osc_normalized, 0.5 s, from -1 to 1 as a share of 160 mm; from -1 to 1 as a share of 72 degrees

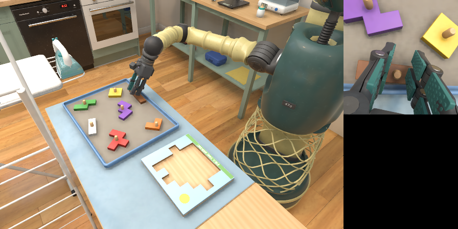R 621 -603 54, 44 -19 -88, -39 -92 0, 28. Base. Camera 1201 143 732, -56 -49 -67, -66 75 0

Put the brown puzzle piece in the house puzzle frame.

[-0.003, 0.002, -0.027, 0.000, 0.000, 0.000, 0.68, 0.000, 0.000, 0.000]
